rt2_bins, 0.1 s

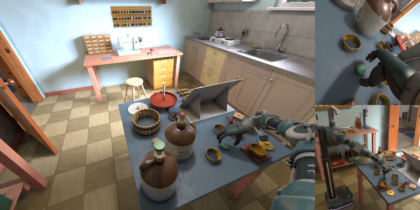R 433 -592 48, 2 0 -100, 61 79 1, 69, tips 15 5 124, 24 88 125, 6 89 125, -10 40 66, -21 39 60. Base. Camera 134 -39 679, 75 -29 -60, -37 -93 0

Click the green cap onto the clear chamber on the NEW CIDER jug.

0 128 128 128 128 128 128 72 128 128 128 128 128 128 128 128 128 128 128 128 128 128 128 128 128 128
